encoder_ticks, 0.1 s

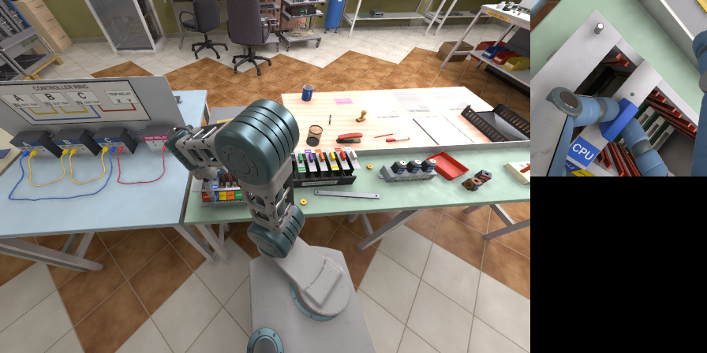R joints -41 -11 2 128 22 36 130, 475 310 151, 36 -3 -93, -5 -100 1, 8, tips 0 -13 155, 97 0 156, 0 14 156, -99 0 155. Torso joints 575. Base. Camera 12 155 738, 59 -6 -81, -10 -99 0
1582,1920,2073,3500,2296,2459,3524,8,0,-13,155,97,0,156,0,14,156,-99,0,155,575,0,0,2048

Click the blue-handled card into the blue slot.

1579,1919,2056,3491,2308,2484,3512,13,0,-16,155,97,0,156,0,16,156,-97,0,155,575,0,0,2048
